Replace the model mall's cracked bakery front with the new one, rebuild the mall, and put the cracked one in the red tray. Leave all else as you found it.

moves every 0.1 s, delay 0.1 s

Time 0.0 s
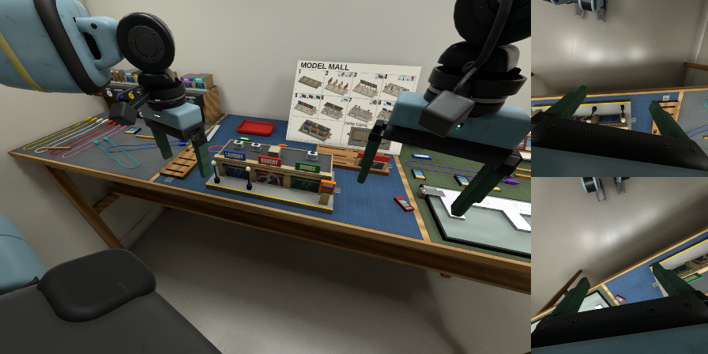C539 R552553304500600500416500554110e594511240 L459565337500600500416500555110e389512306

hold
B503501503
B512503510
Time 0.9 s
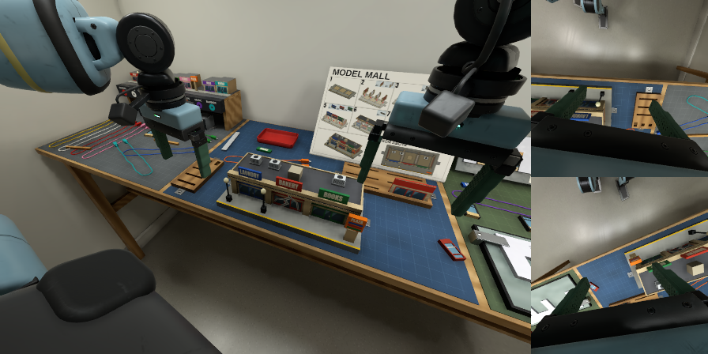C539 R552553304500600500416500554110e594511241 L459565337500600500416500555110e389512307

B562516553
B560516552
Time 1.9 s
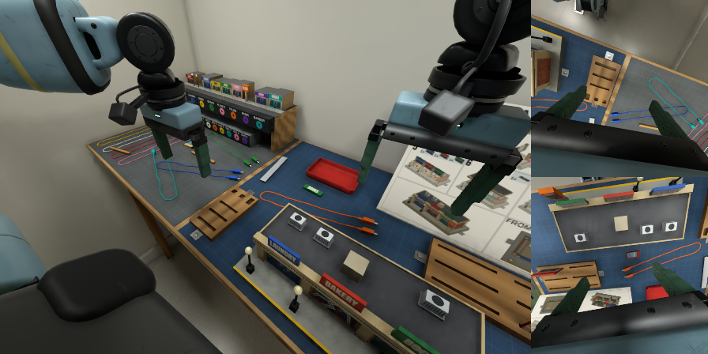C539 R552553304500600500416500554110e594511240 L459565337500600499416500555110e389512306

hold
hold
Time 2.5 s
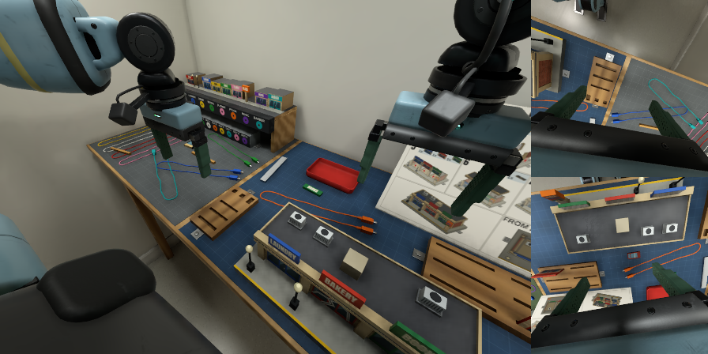C539 R552553304500600500416500555110e594511240 L460565337500600499416500554110e389512306

R505501489500509500460 L515499490496492499460
R508501483500513500460 L523498485494488499460
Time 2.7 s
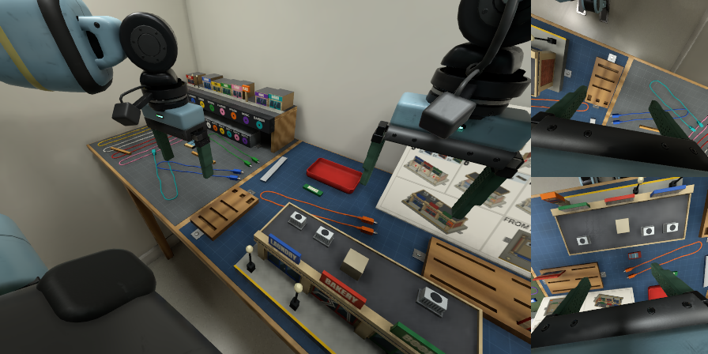C539 R553554301500600500420500560092e596511238 L463564335501600497413502550095e392510307

R509501479500516500460 L528498482493485499460
R509502478500517500460 L530499481493484499470
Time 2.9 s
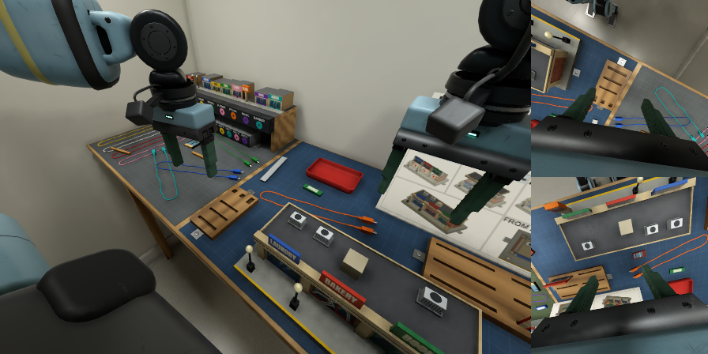C539 R555554296500600500430500571056e600510235 L470564330502600490407505536059e396506308

R509502478500517500463 L530498481492484499500
R509502477500517500500 L530498481492483498500
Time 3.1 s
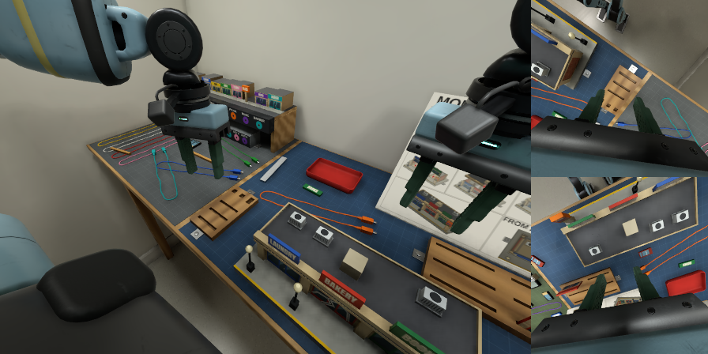C539 R557555292500600500437500578034e603510231 L475564327504599486404507528050e401502309

R509502477500518500500 L530498481492483498500
R509502478500518500500e512494479 L530498480492484498500
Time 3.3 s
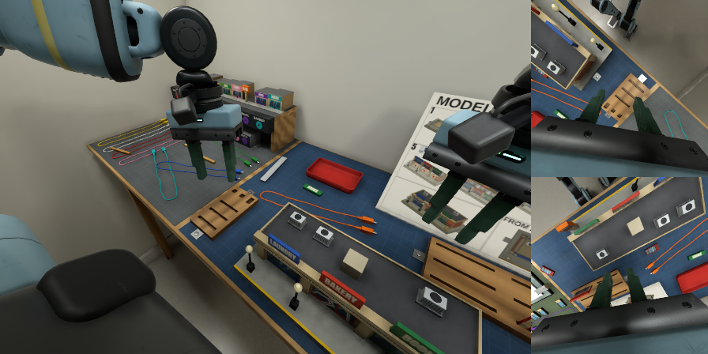C539 R559555286500600500451500587026e606509227 L483563322508598480401510511050e406499310

R510502478500517500500 L531497480492484498500
R509502477500517501500 L531498481492484499500e517499508
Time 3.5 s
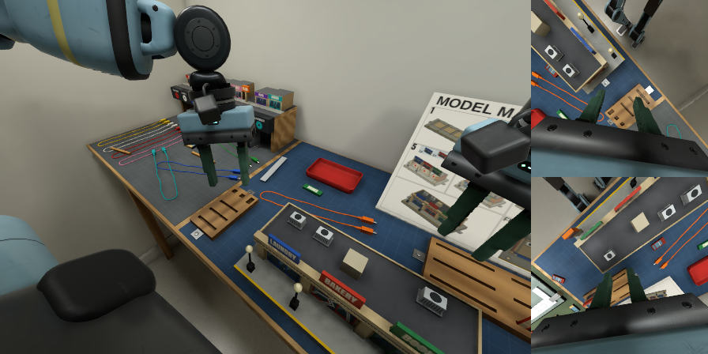C539 R561555282500600500460500592026e609508222 L488563319511597477401511501050e410497310

R509502477500518501500 L531498481492484499500e514508513
R509502478499518500500 L531498481492483498500e512510513
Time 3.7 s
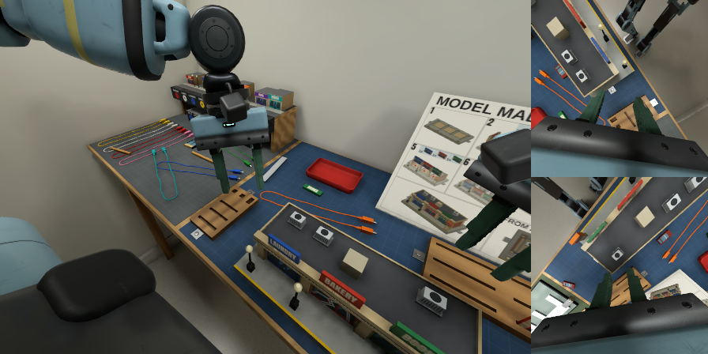C539 R563556277499600501473499596026e612507217 L495562315514595472401511489050e413498313

R509501478499517500500 L530497481492483498500e512510512
R509502477500517500500e511504480 L530498482492483498500e514511513
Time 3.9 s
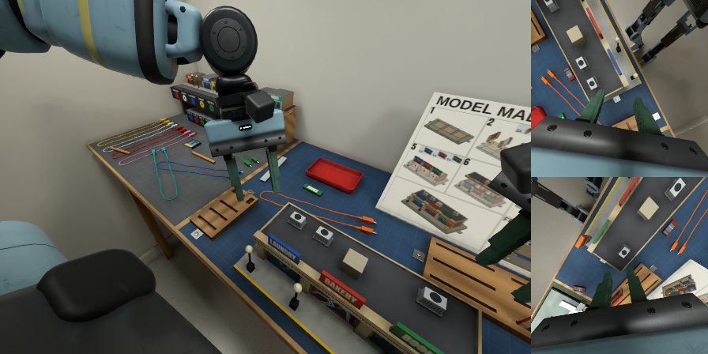C539 R565556272500600500486500599026e614507212 L502561310519593469404511475050e416500315

R510502477500517500500e513509481 L531498482492484499500e514511512
R510502478500518500500e511508481 L532497482492484499500e516510511
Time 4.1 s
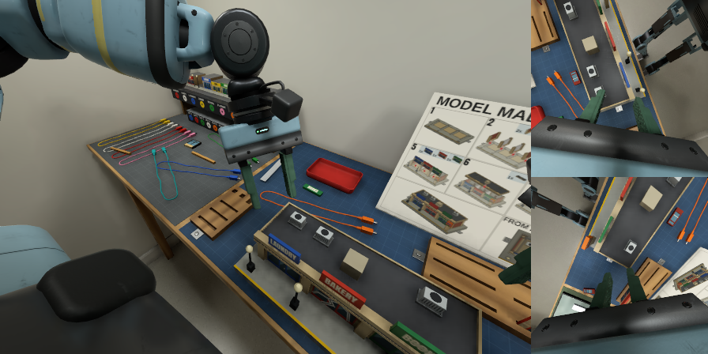C539 R567557267500600500499500600026e617509208 L509561307523591466408510463050e420502318

R509502478500518500500e509504479 L531497482492483498500e515509510
R509502477500517500500 L531497482493483498500e515506508
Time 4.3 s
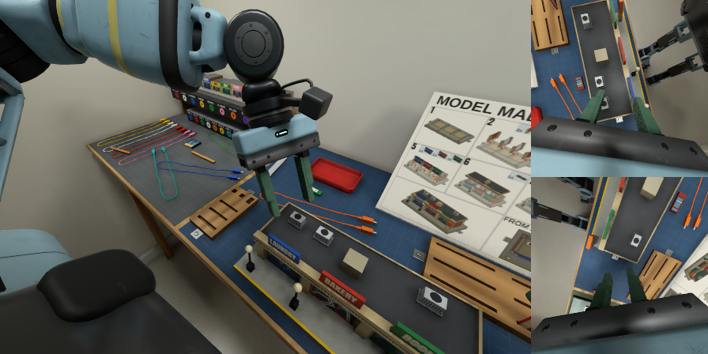C539 R570557261500600501516499599026e619510203 L517560302530588464415508448050e423504320

R509502477499517500500e509506479 L531498481492484498500e517506507
R509502478499518500500e509511481 L531498481492484499500e518508508
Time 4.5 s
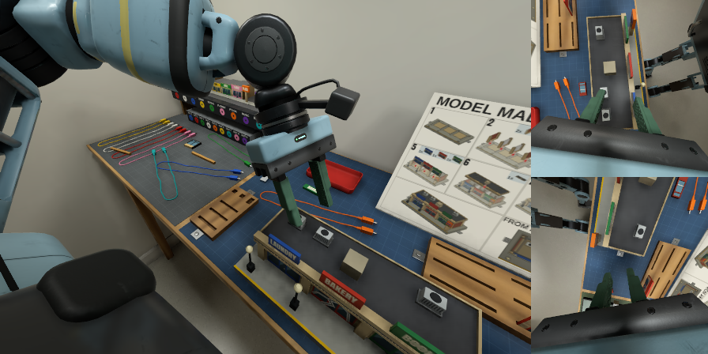C539 R572558256500600500529500596026e621511198 L524560298535586463422505438050e427505322

R509502478500518500500e508510479 L531499482492484499500e519504505
R510502477500517500500e507506476 L530506483493486499500e521499502
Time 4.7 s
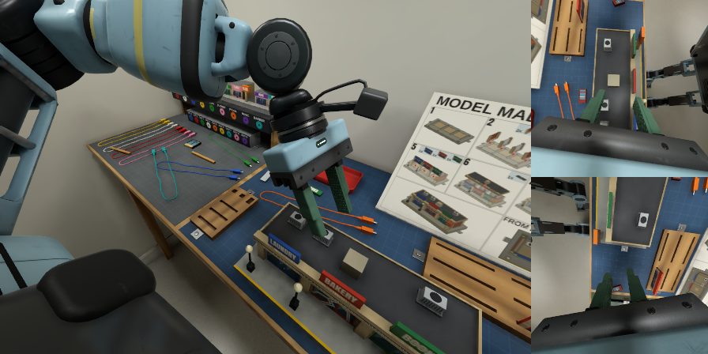C539 R573558253500600500539500592026e622513194 L529559295539584463428503431050e432506323

R509502477500517500500 L527514484495489499500
R508502480500516500500e505509481 L519517489497493499500
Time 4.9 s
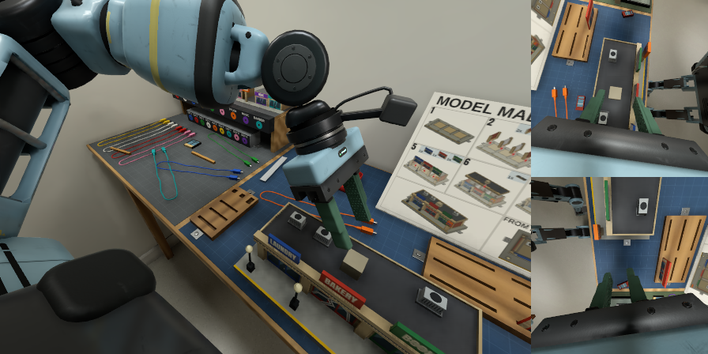C539 R576559247500600501553499585026e624514188 L536564291543582463435500424050e437506323

R507501483500513500500e506513484 L511514494
R505501488499509500500 L504507498
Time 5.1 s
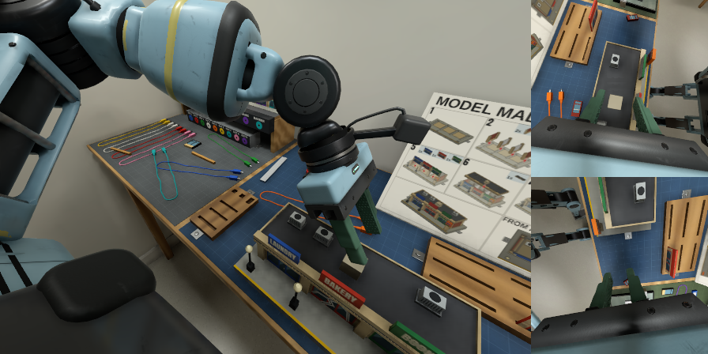C539 R577559244500600501559499581026e625517185 L538566290544582463436500423050e439506324

R503501492499506500500
R501500496500503500500
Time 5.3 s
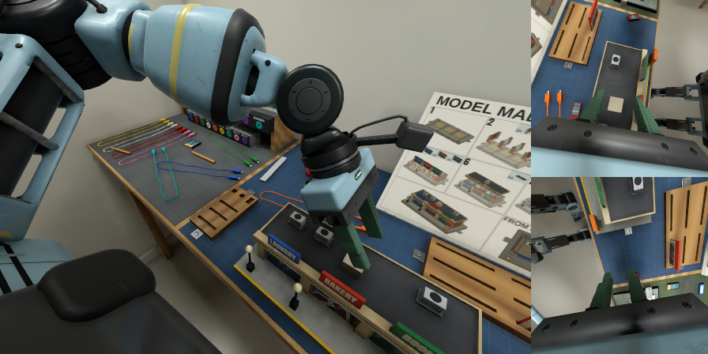C539 R578559242500600500563500577026e625518183 L538566290544582463436500423050e440506324

hold
hold
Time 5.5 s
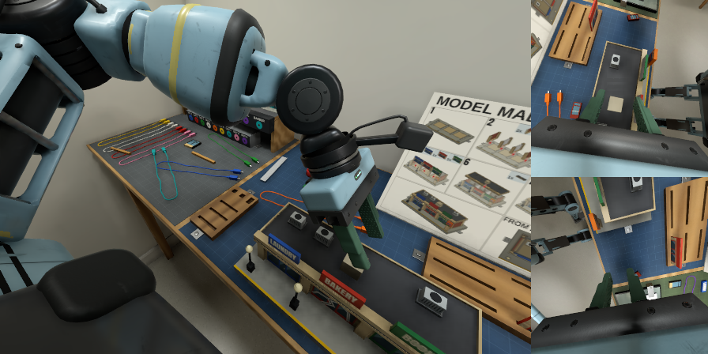C539 R578559242500600500564500577026e625518182 L538566290544582463436500423050e440506324

hold
L499510502
L497520503500499500500
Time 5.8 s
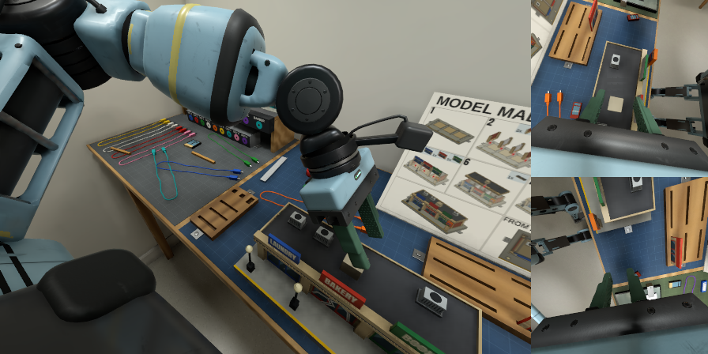C539 R578559242500600500564500577026e625518182 L538566290544582463436500423050e440506324

L497525503
L498524503
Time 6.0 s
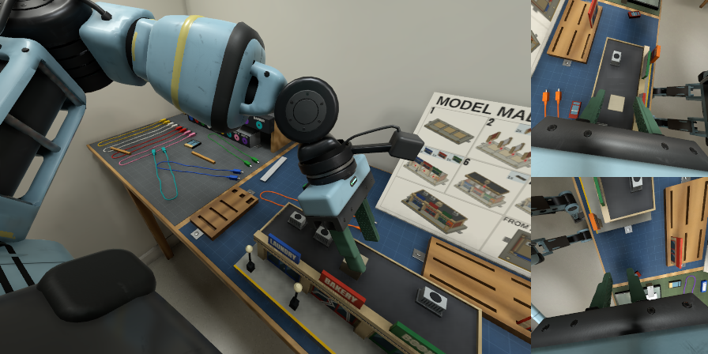C539 R578559242500600500563500577026e625518182 L537572291544582464437500423050e440508325

L499520501
L500515500
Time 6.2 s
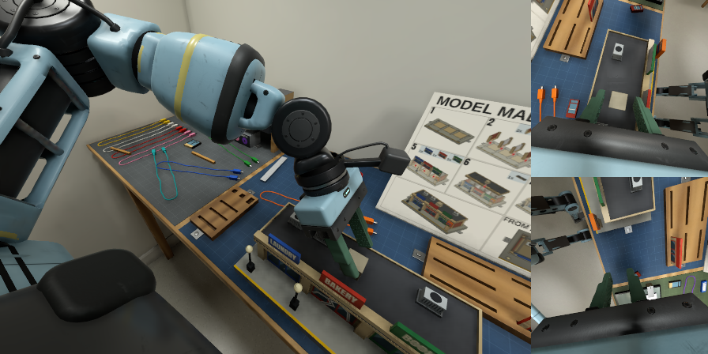C539 R578559242500600500563500577026e625518182 L537577291544582464437500423050e441510325

L500507500
L500502500
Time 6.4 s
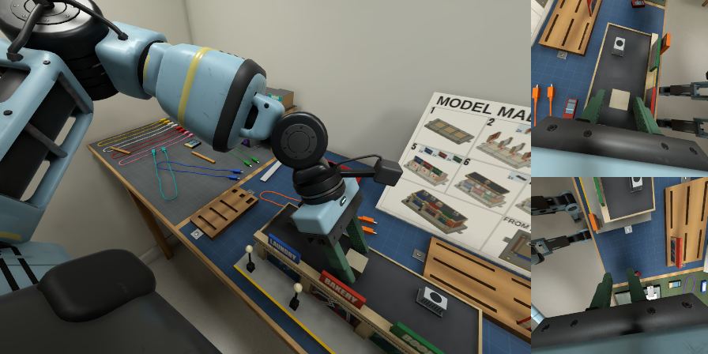C539 R578559242500600500563500577026e625518182 L537579291544582464437500423050e441510326

hold
L500500500500500500460
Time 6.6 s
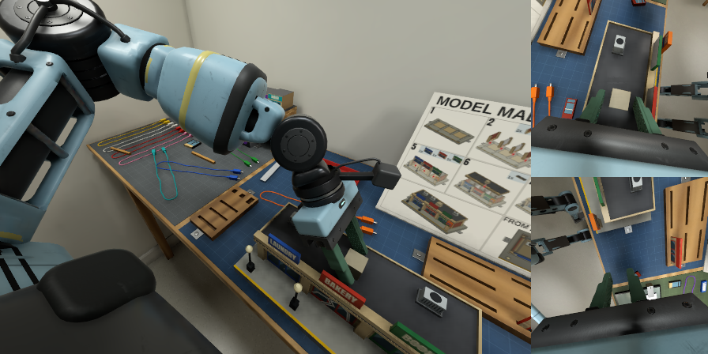C539 R578559242500600500563500577026e625518183 L537580291544582464437500423050e441510326

L500500500500500500460
L500500500500500500460
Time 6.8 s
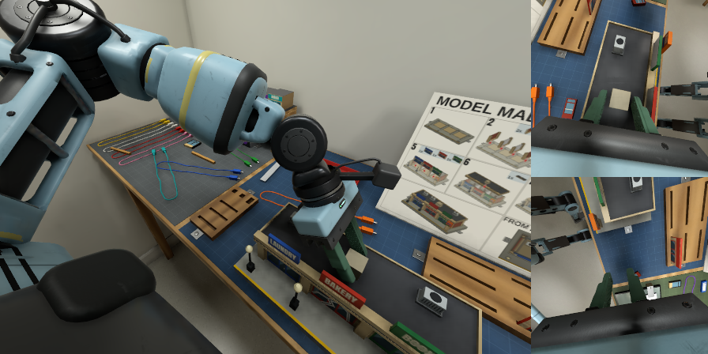C539 R578559242500600500563500577026e625518182 L537580291544582464437500423030e441510326

L500500500500500500470
hold
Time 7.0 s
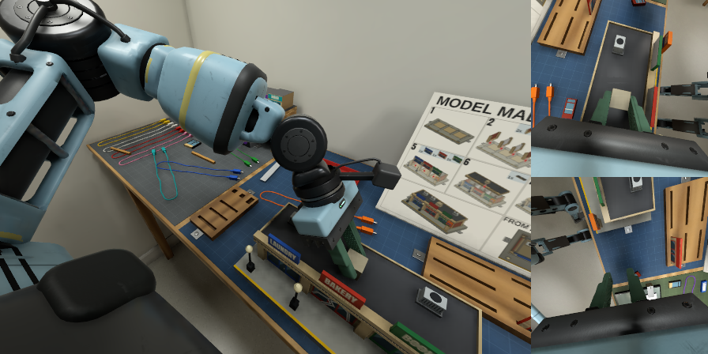C539 R578559242500600500563500577026e625518183 L537580291544582464437500423030e441510326

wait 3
L500493500
R499501501 L499484501
R492502507 L496475504
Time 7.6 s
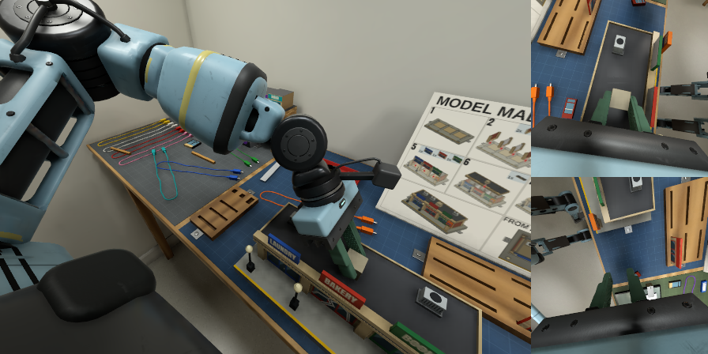C539 R578559242500600500563500577026e625518183 L537577291544582464437500423030e440509325

R483503515 L490472508
R473504523 L479481517
